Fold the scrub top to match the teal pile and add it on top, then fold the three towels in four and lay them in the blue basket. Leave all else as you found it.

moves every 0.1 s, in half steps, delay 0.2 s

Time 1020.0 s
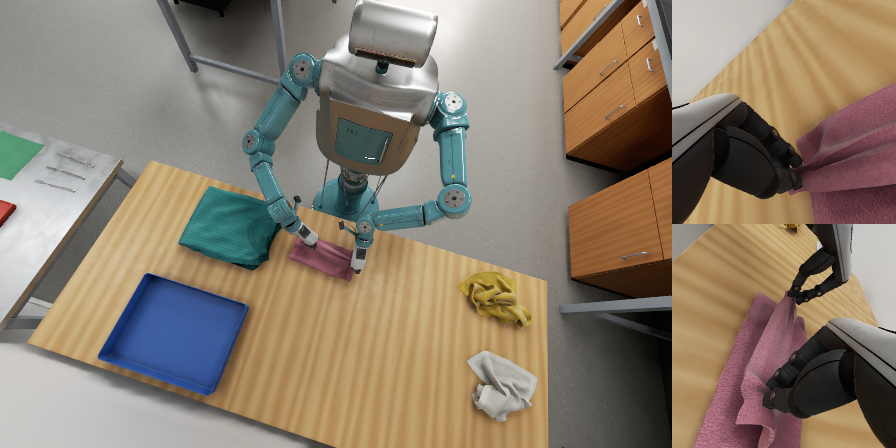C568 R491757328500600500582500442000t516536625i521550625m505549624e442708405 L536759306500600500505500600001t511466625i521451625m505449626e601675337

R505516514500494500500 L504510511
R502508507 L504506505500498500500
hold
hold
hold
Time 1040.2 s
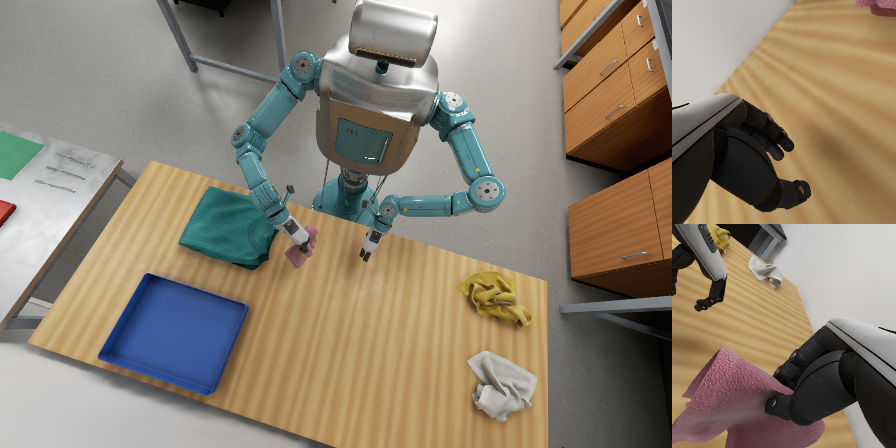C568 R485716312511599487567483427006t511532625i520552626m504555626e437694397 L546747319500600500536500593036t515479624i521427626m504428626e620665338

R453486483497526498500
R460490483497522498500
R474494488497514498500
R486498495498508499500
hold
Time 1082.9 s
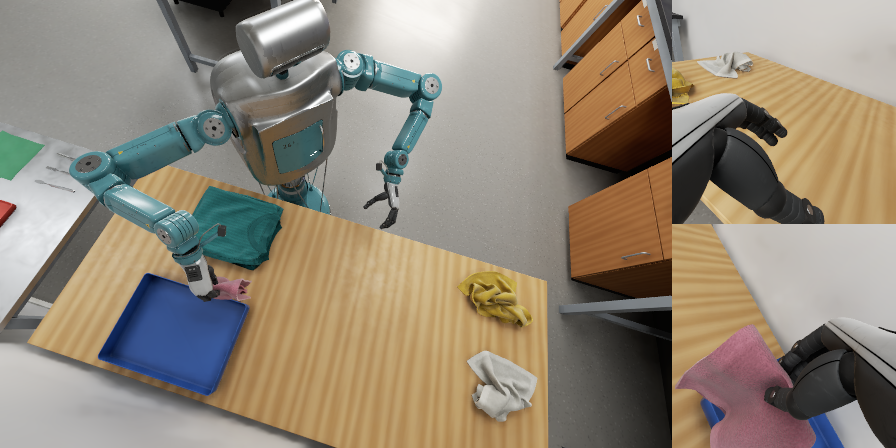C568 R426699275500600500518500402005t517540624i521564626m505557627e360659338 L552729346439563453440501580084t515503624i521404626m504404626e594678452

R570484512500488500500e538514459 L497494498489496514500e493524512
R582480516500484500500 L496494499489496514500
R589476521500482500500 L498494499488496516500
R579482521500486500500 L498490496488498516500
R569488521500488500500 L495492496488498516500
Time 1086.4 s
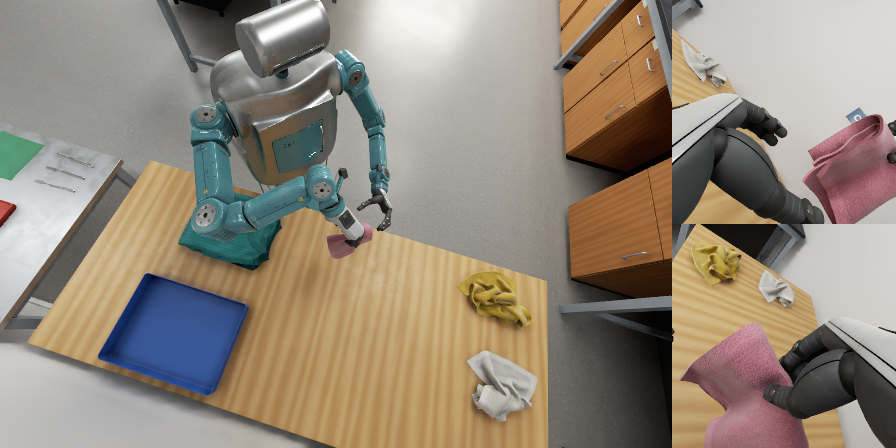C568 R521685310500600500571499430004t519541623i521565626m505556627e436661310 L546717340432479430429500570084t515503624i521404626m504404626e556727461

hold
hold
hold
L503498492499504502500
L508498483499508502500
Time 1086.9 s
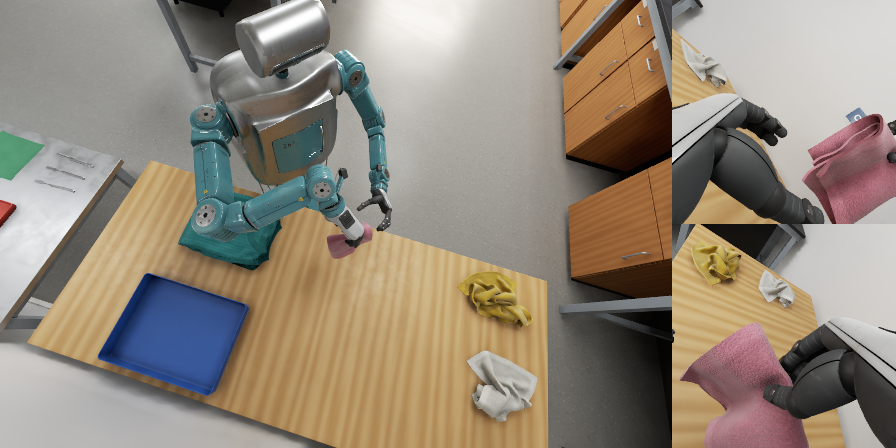C568 R521685310500600500571499430004t519541623i521565626m505556627e436661310 L545717339432479430429500570084t515503624i521404626m504404626e556727461

L510496473499514502500
L510494463498518503500
L508492459498522503500e532478444
L503492460498524503500e527476440
R500500500502500501500 L498492459496526505500
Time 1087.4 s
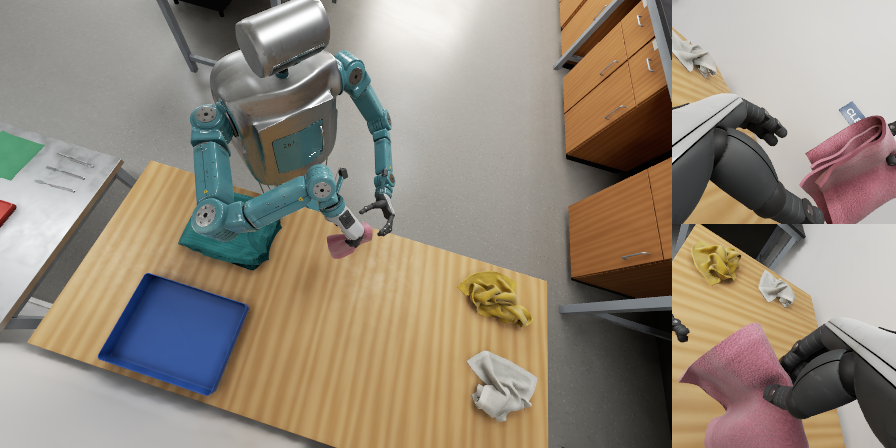C568 R521685310500600500571499430004t519541623i521565626m505556627e436661310 L547716334426477437436500577084t515503624i521404626m504404626e563724454

L494492461496524505500
L486490465498520503500
L479488472500514503500
L471490479502510501500
L468492483500508500500
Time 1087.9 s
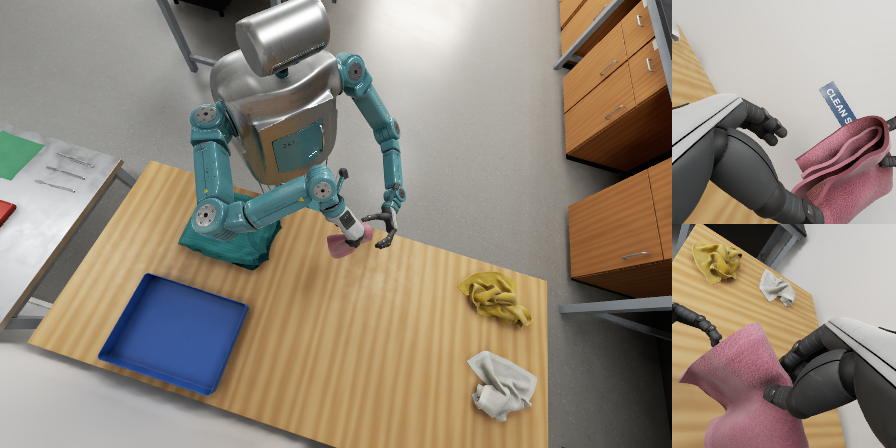C568 R521685310500600500571500430004t519541623i521565626m505556627e436661310 L545713324415472456454500589084t515503624i521404626m504404626e567718437

L465490484499506502500
L465488484
L465490487e498498489
L466490489
L472492491
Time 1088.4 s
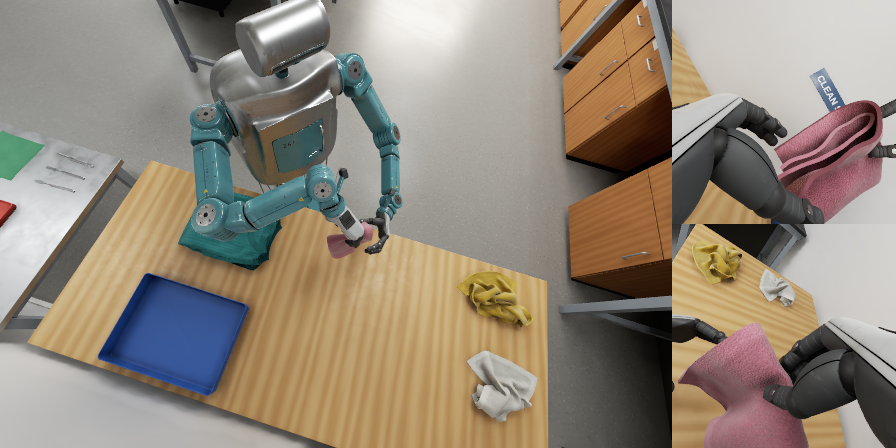C568 R521685310500600500571500430004t519541623i521565626m505556627e436661310 L537710319412470462460500592084t515503624i521404626m504404626e566718430

L480494493
L490496497
hold
L500500500
hold
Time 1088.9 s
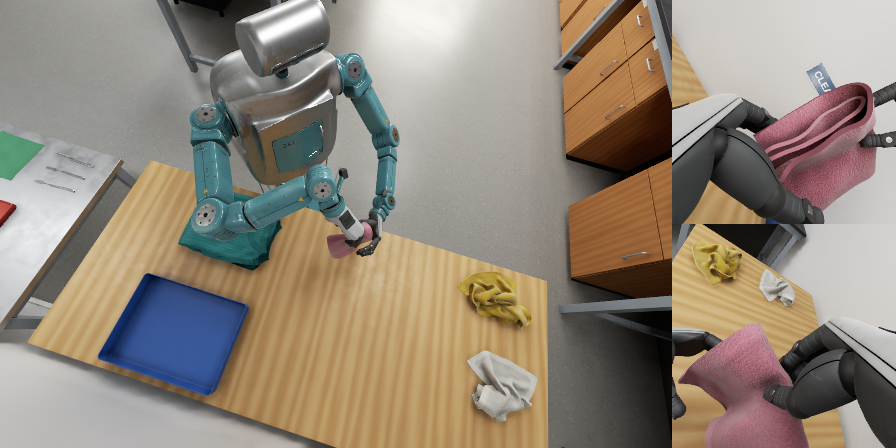C568 R521685310500600500571500430004t519541623i521565626m505556627e436661310 L530708317412470462460500592084t515503624i521404626m504404626e565718428

Lt501497500i500501500m500502500
L501500498t501491500i500507500m500508500
Lt500488500i500510500m500512500
Lt500488500i500510500m500512500
Lt500488500i500510500m500512500
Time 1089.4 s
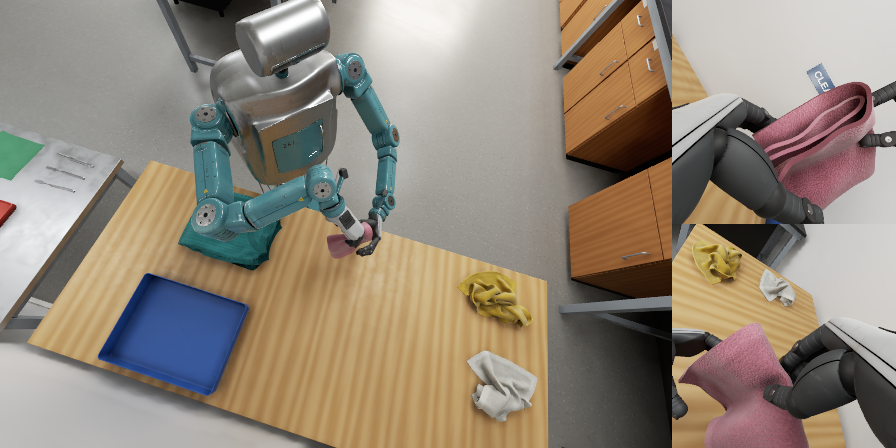C568 R521685310500600500571500430004t519541623i521565626m505556627e436661310 L530708317412470462460500592079t515500624i521406626m504406626e565718428

Lt500489500i500510500m500512500
Lt500490500i500511500m500512500
Lt500491500i500512500m500513500
Lt500491500i500513500m500513500
Lt500490500i500514500m500513500
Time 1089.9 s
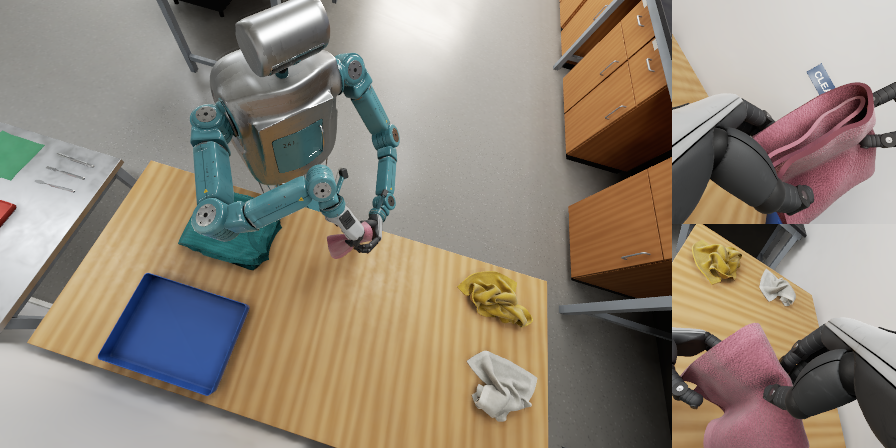C568 R521685310500600500571500430004t519541623i521565626m505556627e436661310 L530708317412470462460500592043t515483624i521422626m504426626e565718428

Lt500490500i500513500m500506500
Lt500489500i500508500m500506500
Lt500499499i500503499m500503499
Lt501495498i500506498m500506498
Lt501491497i500510497m500508498
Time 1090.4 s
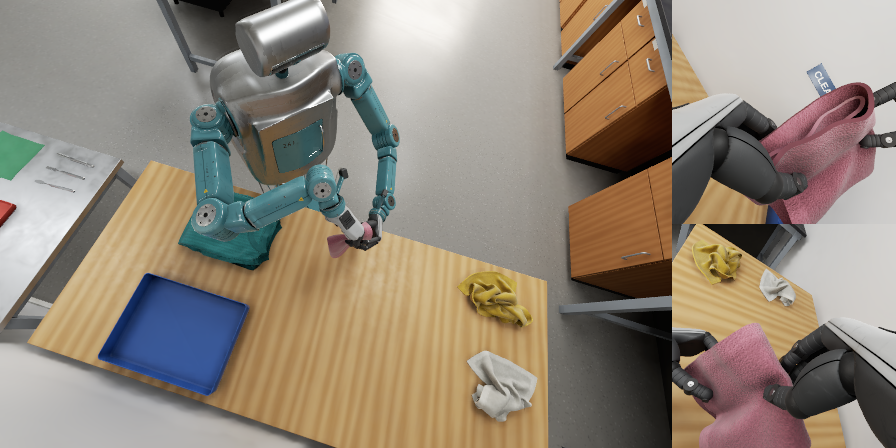C568 R521685310500600500571500430004t519541623i521565626m505556627e436661310 L530708317412470462460500592014t515469625i521441626m504440626e565718428

Lt501489497
hold
hold
L501500498
hold
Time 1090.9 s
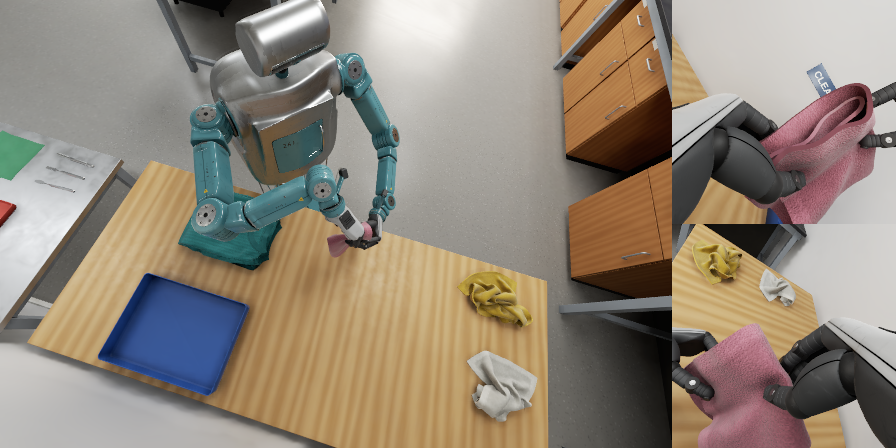C568 R521685310500600500571500430004t519541623i521565626m505556627e436661310 L530708317412470462460500592008t515468624i521445625m504445626e565718428

L501500498i499507498
L501500498
hold
L501500498t501489497m501505498
hold
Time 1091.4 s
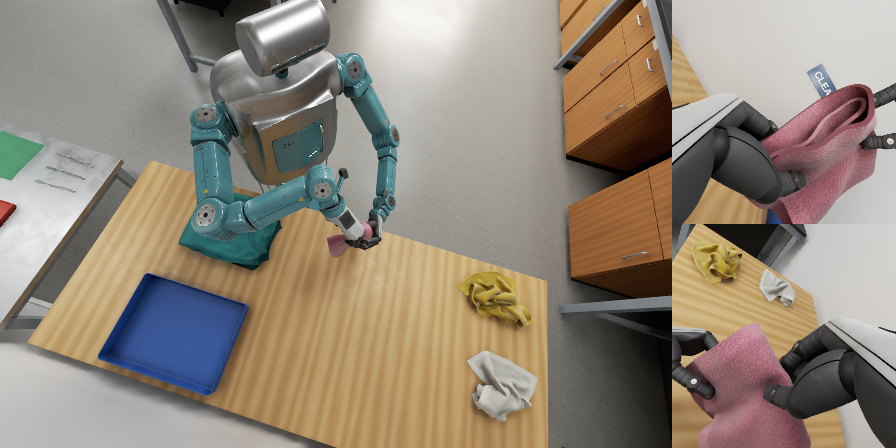C568 R521685310500600500571500430004t519541623i521565626m505556627e436661310 L530708317412470462460500592008t515468624i521445626m504445626e565717428

L501500498t501490498
Lm500504498
L501500498t501491498i500506498
hold
L501500498t501492498i500505498
Lt501493498
L501500498m500504499
Lt501494499i499504499
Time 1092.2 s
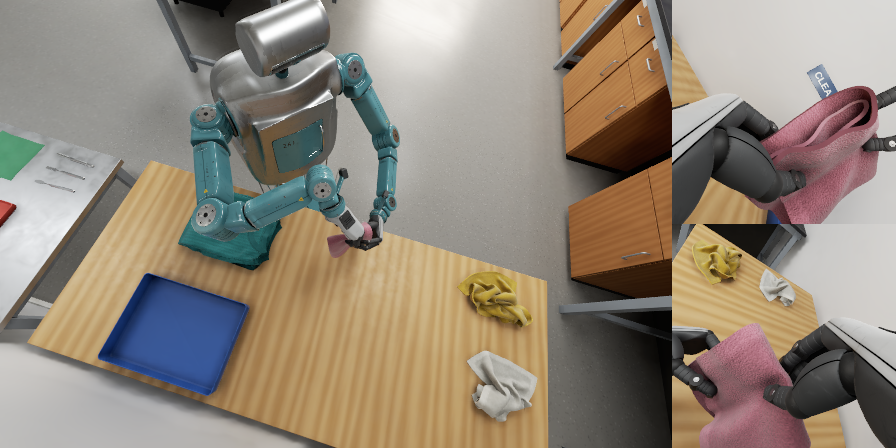C568 R521685310500600500571500430004t519541623i521565626m505556627e436661310 L531708316412470462460500592008t515468624i521445626m504445626e565717427

L501500498i499505499
hold
L501500498
hold
L501500498t501494499i500504499
Lt500495499i500503499
L501500498
hold
L501500498
Lt500495499
hold
Lt500496499
Li500503499
hold
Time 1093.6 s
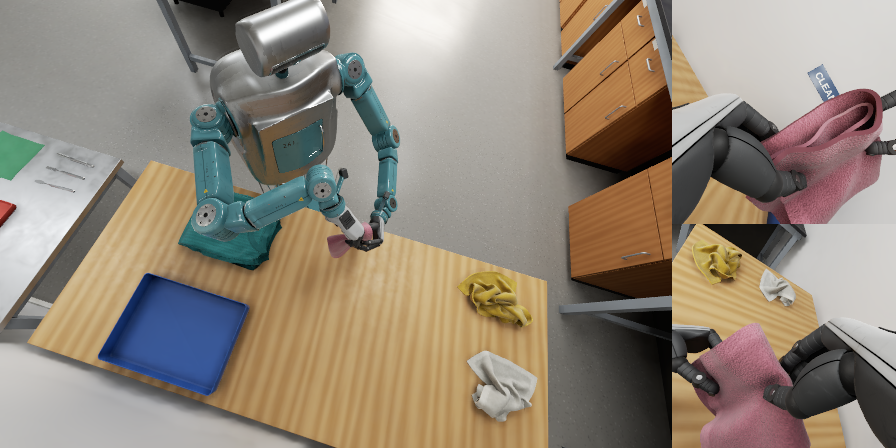C568 R521685310500600500571500430004t519541623i521565626m505556627e436661310 L532708315412470462460500592009t515470625i521445626m504446626e565717426

Lm500503499
Le511490498
Le522478494
Le525474493
Le523472492
Le523472489
Le523470489
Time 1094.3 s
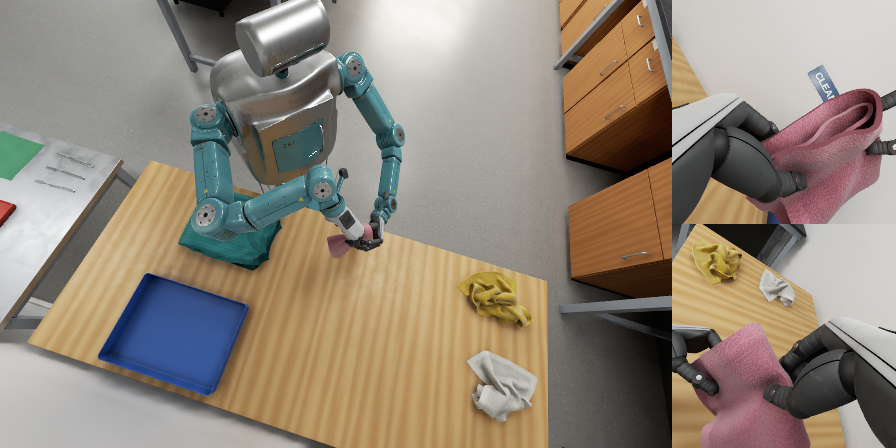C568 R521685310500600500571500430004t519541623i521565626m505556627e436661310 L532708315412470462460500592009t515470625i521445626m504446627e569713425

Le521468488
Le521466485
Le519466484
Le518464483
Le515462479
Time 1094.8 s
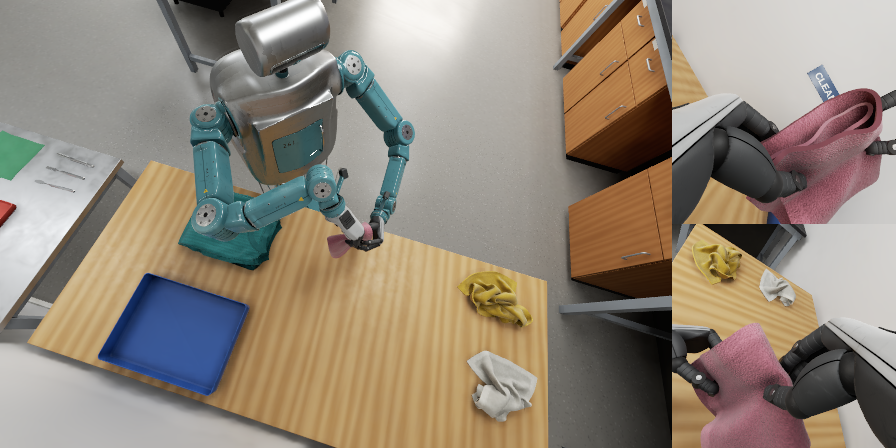C568 R521685310500600500571500430004t519541623i521565626m505556627e436661310 L532708315412470462460500592009t515470625i521445626m504446627e575705422

Le514460478
Le511458476
L498500499e509456472
R498502499500500497500 L501498498501500496500e509462482
R497504498503500492500 L506498502504500491500
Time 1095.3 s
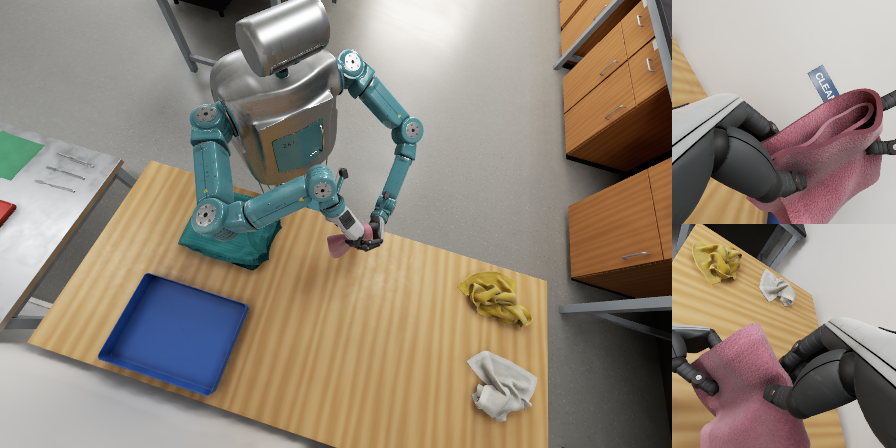C568 R521685310500600500571500430004t519541623i521565626m505556627e436661310 L532708315412470462460500592009t515470625i521445626m504446627e579694417

R494506498508500483500 L511496506508500483500
R490510497509500477500 L512494507509500477500
R489510494512500474500 L515490506512500474500
R489512494513500472500 L515490506513500472500
R491512496513500472500 L514490505513500472500
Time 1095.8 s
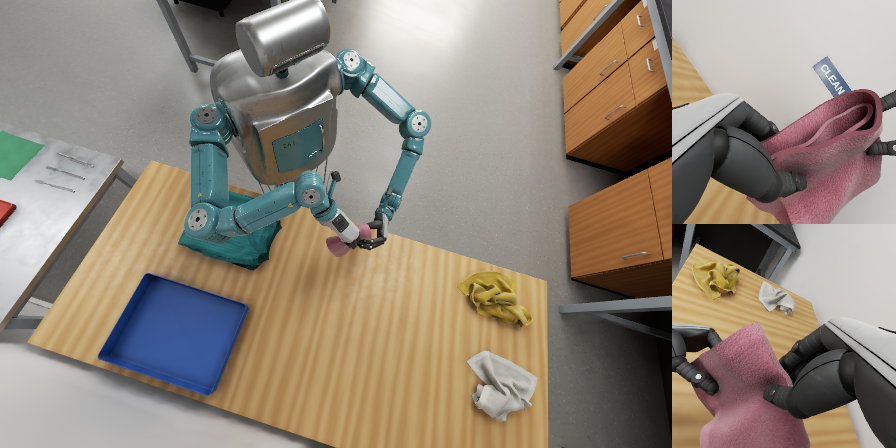C568 R520686310513599505571494430004t519541623i521565626m505556627e430665309 L534708316409485460460500592009t515470625i521445626m504446627e583686417

R491512496513500472500 L512488504511502471500
R489514494513500472500 L510486503511502471500
R489516494511500471500 L510486503513500472500
R491514496511500471500 L508486503513500472500
R491514496513500472500 L506484502511500471500
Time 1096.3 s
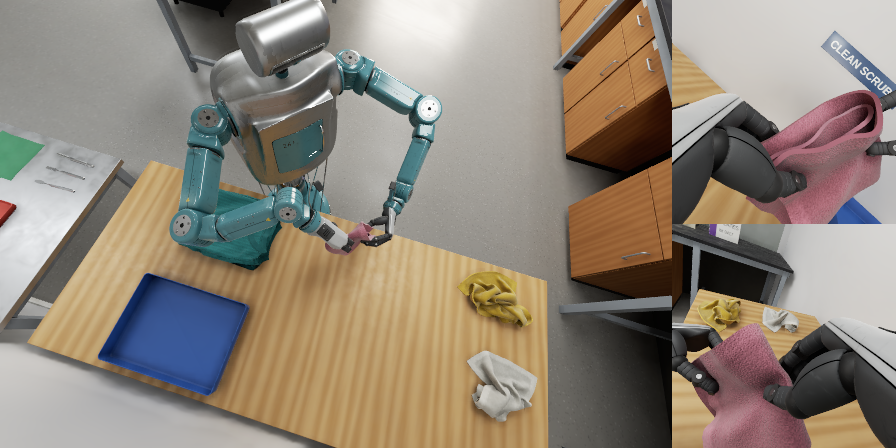C568 R518689309538591517568484428004t519541623i521565626m505556627e416676310 L537706317409514461460500592009t515470625i521445626m504446627e588673421

R491514496513500472500e452526514 L504482501511500471500
R491514496513500472500 L503482502512500474500
R491516496513500472500 L502482501512500474500
R492516494511500471500 L498482499513502472500
R492516494511500471500 L497482498513502472500
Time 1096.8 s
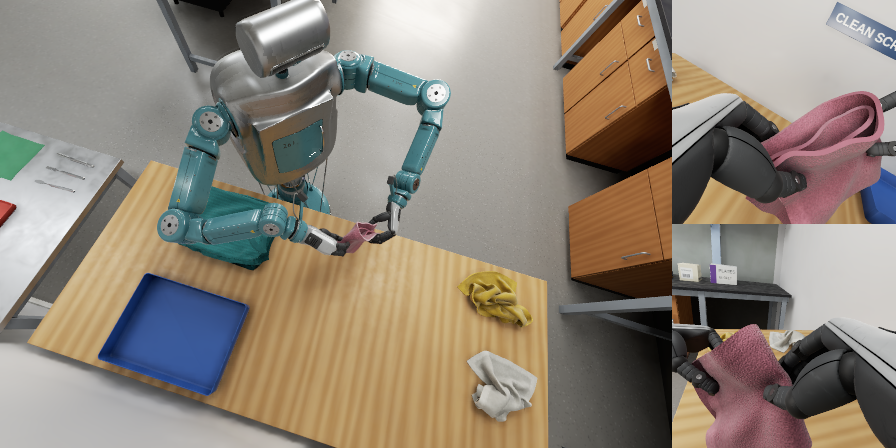C568 R517693308560575526563476426004t519541623i521565626m505556626e403684313 L539703318416541463460500592009t514470625i521445626m504446627e589659421

R491516496513500472500 L497480498511500471500
R491516496513500472500 L494480498511500471500
R492516497512500474500 L494480498513500472500
R491516496512500474500 L492482497513500472500
R491516496511500471500 L492482497513500472500
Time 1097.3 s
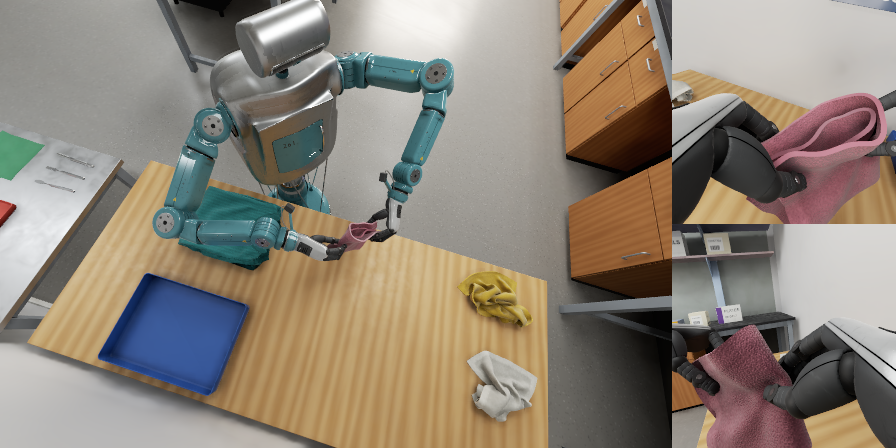C568 R515696307577554534555469423004t519541623i521565626m505556626e394692319 L539698317430565470461500592009t514470625i521445626m504446627e583639417

R494514495512500474500 L494480488507498473500e447444478
R497510498509500482500 L497484488504496478500e510510503
R498510499506500485500 L496494502509500484500e541542515
R500510500505500486500 L497494508511502488500
R497510498508500483500 L489488502509502484500e495498494
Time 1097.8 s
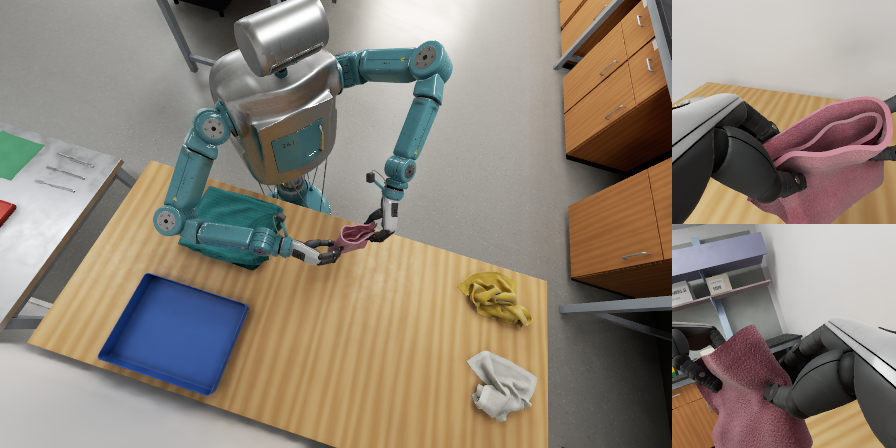C568 R513699306587532538548465420004t519541623i521565626m505556626e391698324 L538695316447581475459502591009t514470625i521445626m504446627e572624412

R492512497511500478500 L483484492509502477500e484492485
R492514497511500476500 L486486492511500476500e480492480
R497512498509500482500 L489488494509500482500e482492484
R498508499506500489500 L492492497504500488500e488496489
R498504499502500494500
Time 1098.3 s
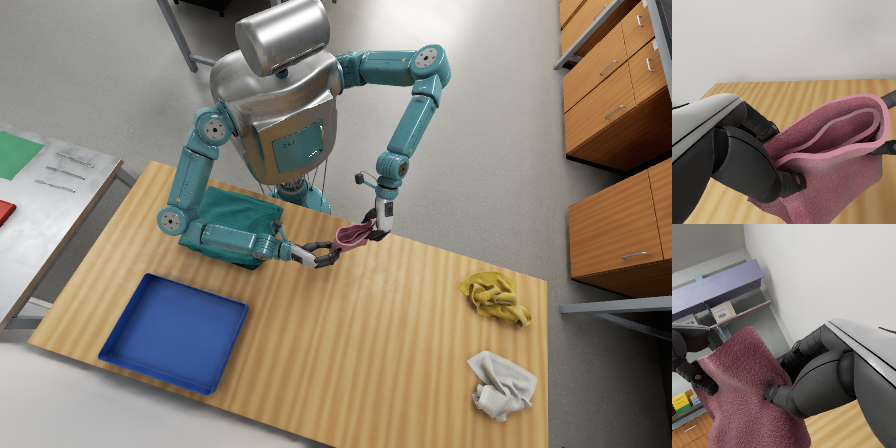C568 R512701306591513540541463417004t519541623i521565626m505556626e390701326 L535692316462591484460500592009t514470625i521445626m504446627e572625410

R500500500
L500500500
hold
hold
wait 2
Rt495489501m499507499
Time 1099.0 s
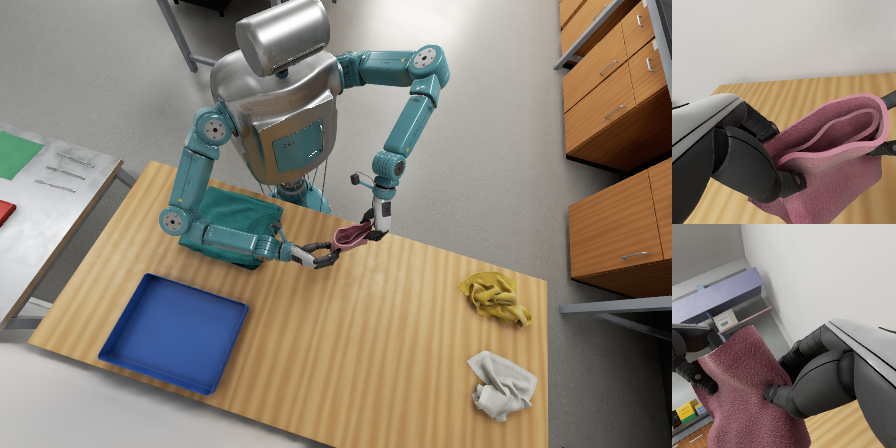C568 R512702306591509540540462416004t519541623i521565626m505556626e391702327 L535691316466593485460500592009t514470625i521445626m504446627e570625409

Rt494481501i500502498m499513498
Rt493473500i499509498m499518497
Rt496473499i499514499m499521498
Rt500489500i500510501m500511501
Rt502500501m500503502
Rt502506501
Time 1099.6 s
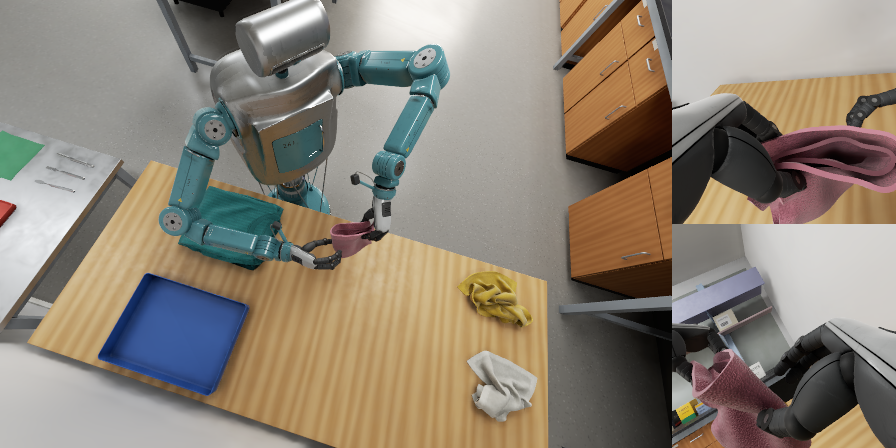C568 R512702306591509540540462416046t513513624i521574625m504576624e391702327 L535692316466593485460500592009t514470625i521445626m504446627e570625409

hold
hold
hold
hold
hold
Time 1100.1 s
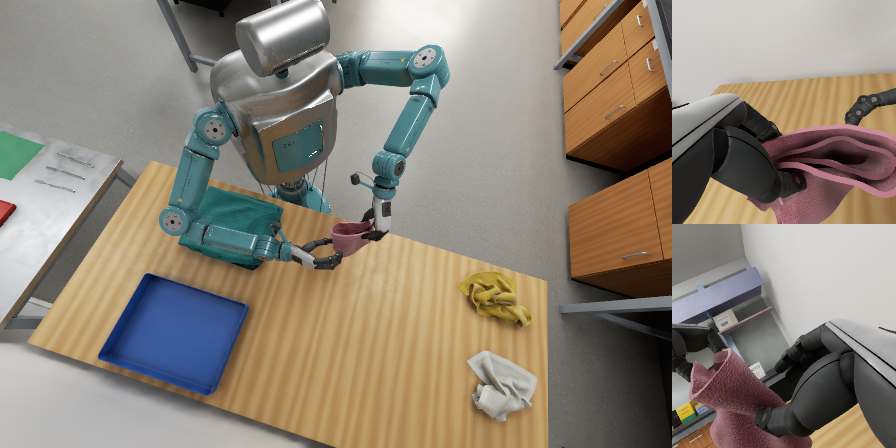C568 R512702306591509540540462416043t515517625i521576626m504576625e391702327 L535691316466593485460500592009t514470625i521445626m504446627e570625409

hold
hold
hold
hold
hold
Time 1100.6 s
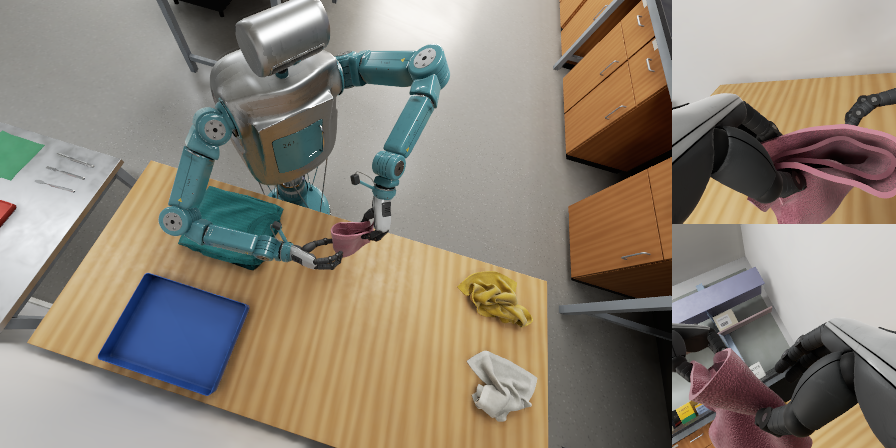C568 R512702306591509540540462416043t515518625i521576626m504576625e391702327 L535691316466593485460500592009t514470625i521445626m504446627e570625409

R489498494 L498498499502500497500
R478496486 L498496499504500491500
R464494478 L495492496505500486500
R455494474 L494492498508500483500
R449496475 L493494500509500482500
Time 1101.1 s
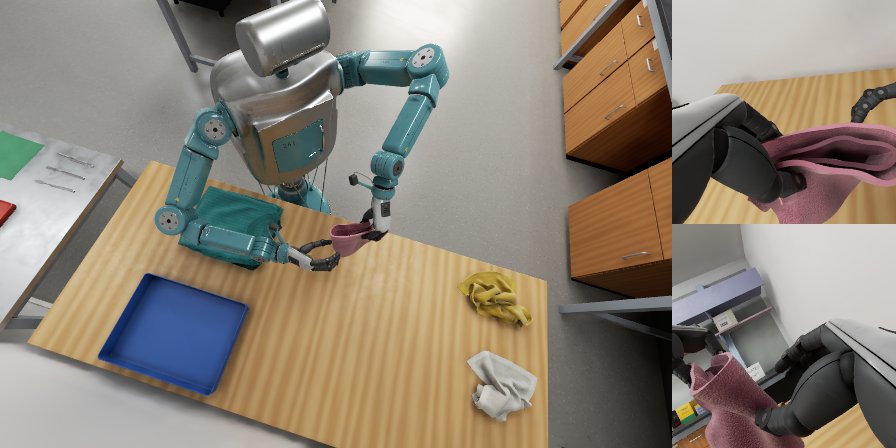C568 R509701304591509540540462416043t515518625i521576626m504576625e389700326 L535691316470594487460500592009t514470625i521445626m504446627e569624408

R450498480500500503500 L491494498508500479500
R452498491500498507500 L492494497509500477500e478500479
R454498501500496513500 L492498497509502477500e487512478
R460500507502492521500 L494500498507502480500e488512479
R463504513501490526500 L491500498507504480500e489512482
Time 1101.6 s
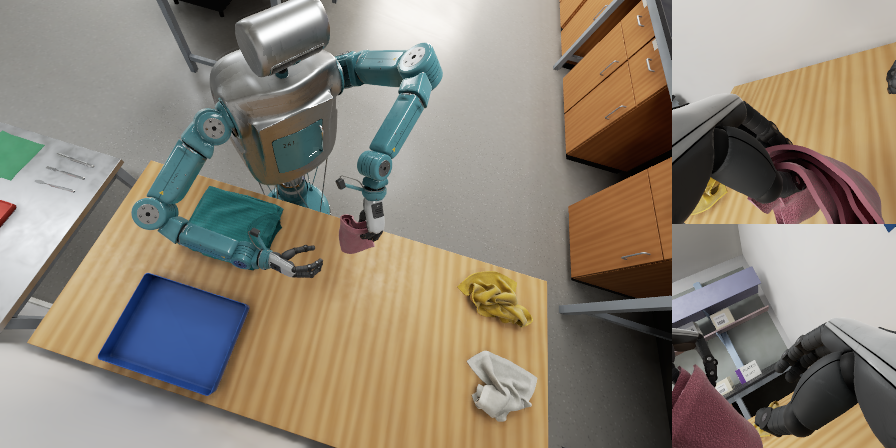C568 R496700299591512540542464417043t515518625i521576626m504576625e380689326 L533690315488599495461500592009t514470625i521445626m504446627e562621404

R463506513500490527500 L491500498509504482500e487512480
R463510510501490528500 L492502497508504483500e482506481
R464512508501490528500 L491502496506504482500
R466516509500490527500 L490504497507504480500
R466520509500492527500 L491504498507504480500
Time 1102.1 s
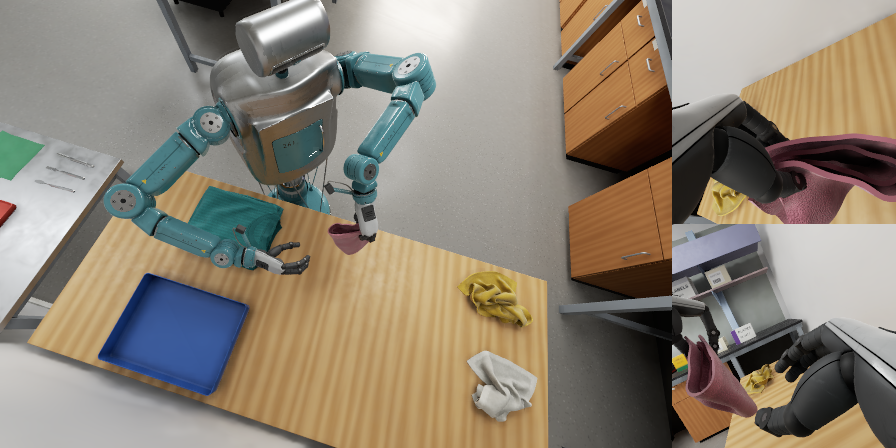C568 R485703302582533548556477420043t515518625i521576626m504576625e371674327 L532690315505600502464500593009t514470625i521445626m504446627e558624399

R466522509501492528500 L492504497506504482500
R468524509501490528500 L491506496506502482500
R470528507500490527500 L491508496508502483500e474508481
R475526507501492523500 L492506497506504485500e486516482
R484518505501494516500 L496506499503502490500e494514488
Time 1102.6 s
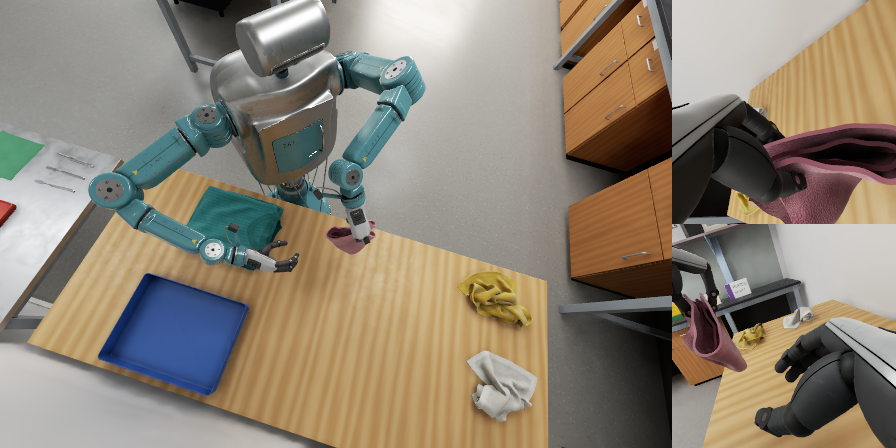C568 R476709305567551554566493425043t515518625i521576626m504576625e368666329 L530691314523597508467500594009t514470625i521445626m504446627e550623394

R490510503500498510500 L498504499502502494500
L498500499
L500500500500500500500
L500500500
hold
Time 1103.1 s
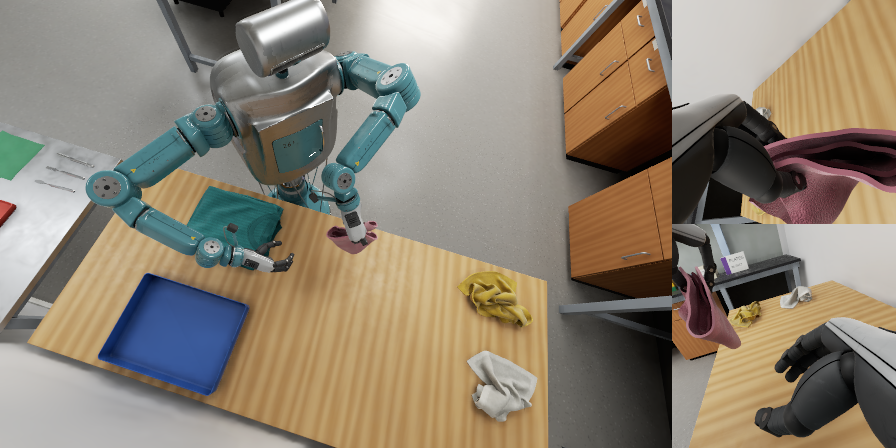C568 R472713306559558556569500427043t515518625i521576626m504576625e367664330 L530692314530595510469500595009t514470625i521445626m504446627e548626391

hold
hold
hold
hold
hold
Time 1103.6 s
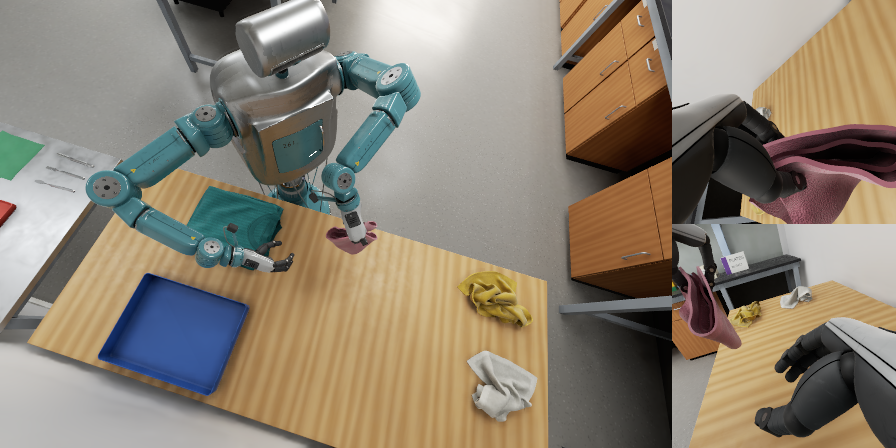C568 R472713306559558556569500427043t515518625i521576626m504576625e367664330 L530692314530595510468500595009t514470625i521445626m504446627e548626391

hold
hold
hold
hold
hold
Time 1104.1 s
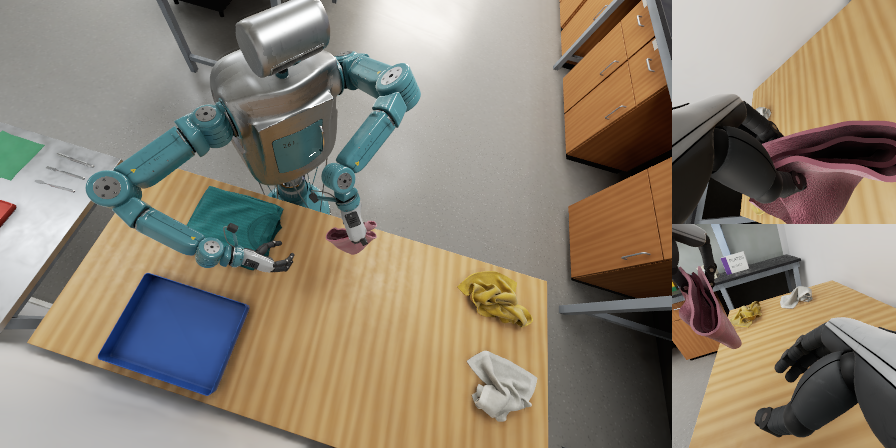C568 R472713306559558556569500427043t515518625i521576626m504576625e367664330 L530692314530595510468500595009t514470625i521445626m504446627e548626391

hold
hold
hold
hold
hold
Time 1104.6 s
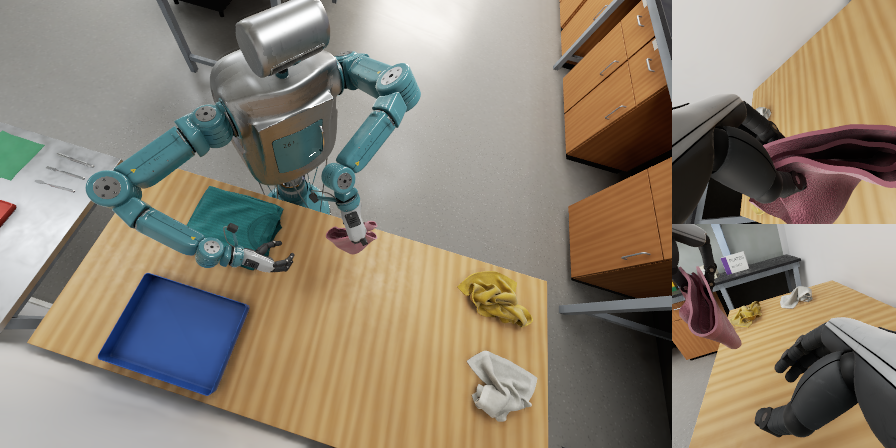C568 R472713306559558556569500427043t515518625i521576626m504576625e367664330 L530692314530595510468500595009t514470625i521445626m504446627e548626391

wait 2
L502500501
L503500502 B500500498
L508500503500498500500 B499499497
L510500503 B498499496
L512498504500498500500 B498499494
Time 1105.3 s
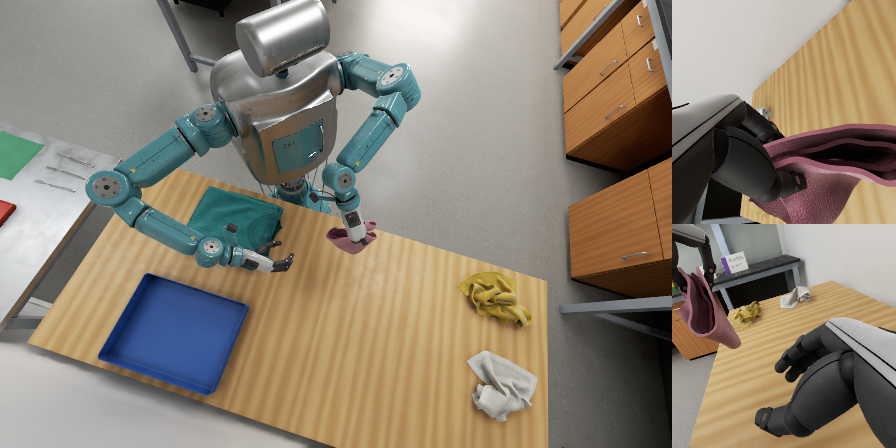C568 R471713306560558556568500427043t515518625i521576626m504576625e367664330 L530692314529595510469500595009t514470625i521445626m504446627e548626391

L516500505500496500500 B498499493
L521500505500496500500 B498499492
L522500507500496500500 B497498491
L524498508500496500500 B497498489
L526498509500494500500 B497498488
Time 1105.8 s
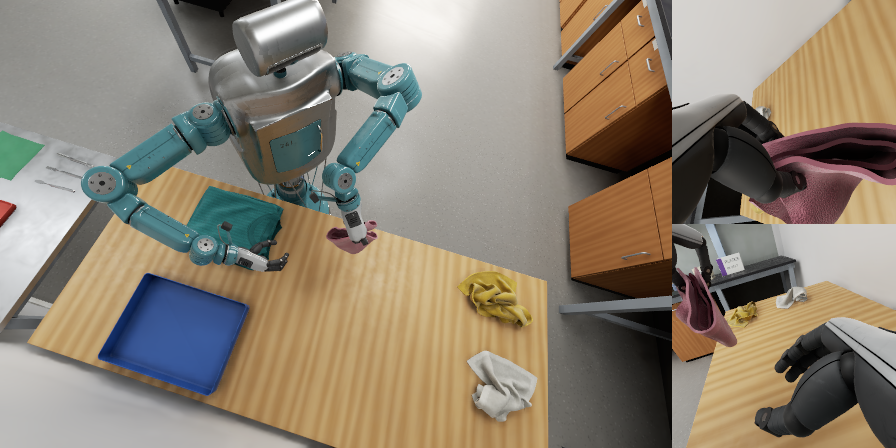C568 R467713306561558554566500425043t515518625i521576626m504576625e363664333 L530692314529595510468500595009t514470625i521445626m504446627e548626391

L531500508500494500500 B496498487
L534502511500494500500 B496498486
L535500513500494500500e516492515 B496497485
L538498513500494500500 B495497484
L539498511500492500500 B495497483
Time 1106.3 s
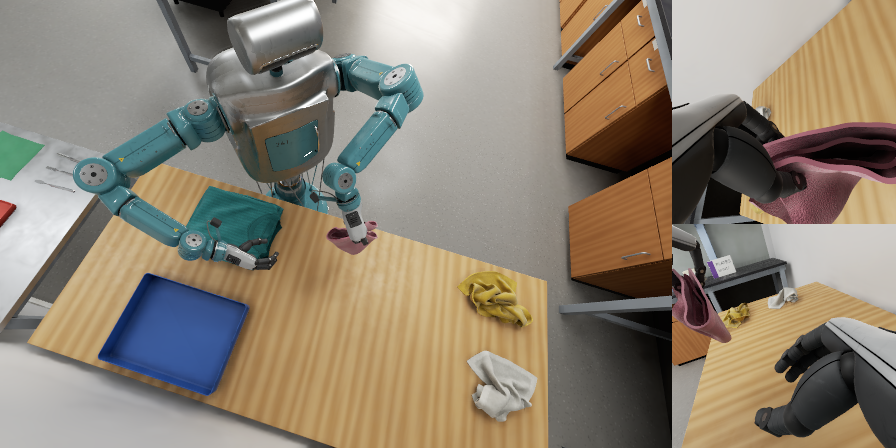C568 R459713307564558551563500422043t515518625i521576626m504576625e356664339 L530692314529595510468500595009t514470625i521445626m504446627e550625390

L542500514501492498500 B495497482
L546500515501492498500 B494497481
L546500515500492500500 B494497480
L545500516500492500500 B494496479
L548500516500490500500e525494521 B494496479
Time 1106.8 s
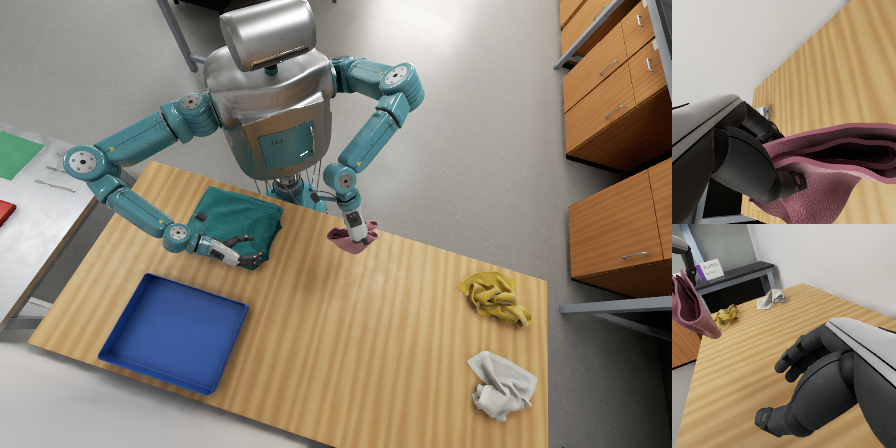C568 R447713309567558547557500418043t515518625i521576626m504576625e347664348 L530692314530595510468500595009t514470625i521445626m504446627e550624390

L551500515500490500500e526494522 B494496479
L552498517500490500500e525494521 B493496478
L554500518500490500500 B493496477
L553500519500490500500 B493496477
L554500518500490500500 B493496476
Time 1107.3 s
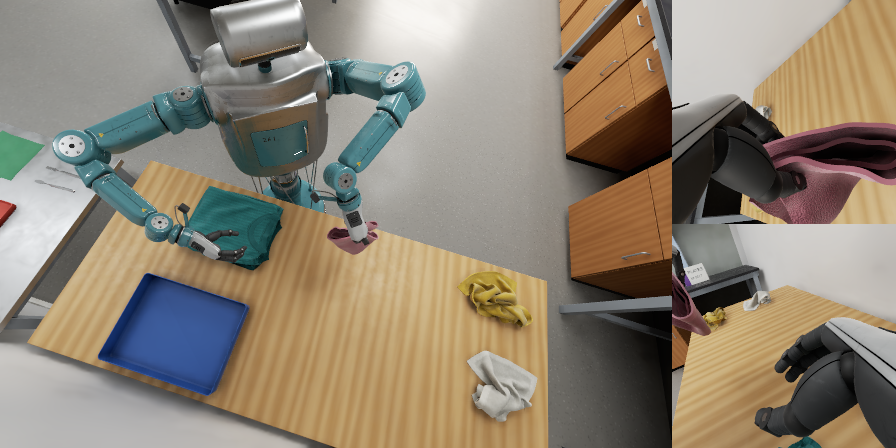C568 R433713313571558541550500413043t515518625i521576626m504576625e337664359 L531692314529595510468500595009t514470625i521445626m504446627e550623389

L556500519501490498500 B493496476
L556500519501490498500 B493496476
L554498518500490500500 B493496476
L554500518500490500500e528498526 B493496476
L556500519500490500500e525496526 B493496476
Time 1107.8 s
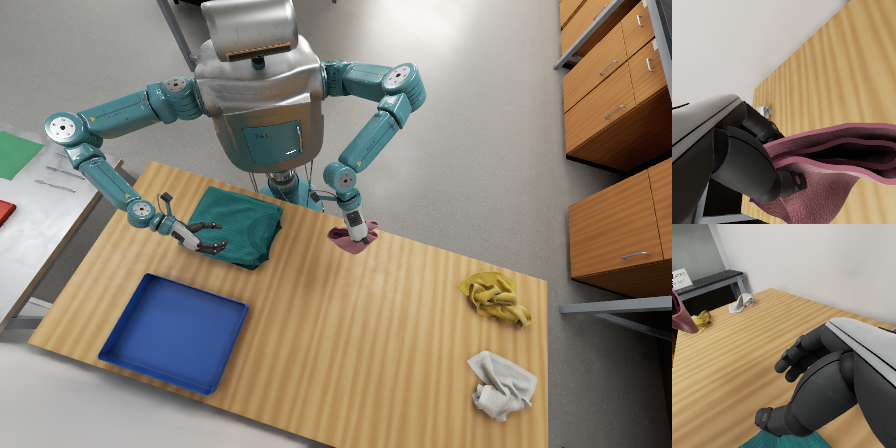C568 R418713318574558534541500409043t515518625i521576626m504576625e327664373 L531692315529595510468500595009t514470625i521445626m504446627e551624389

L556500519500490500500e528500526 B493496477
L554500518500490500500e529502524 B493496477
L554500518500490500500e528502523 B493496477
L554500518500490500500 B493496477
L552500517500490500500 B494496477
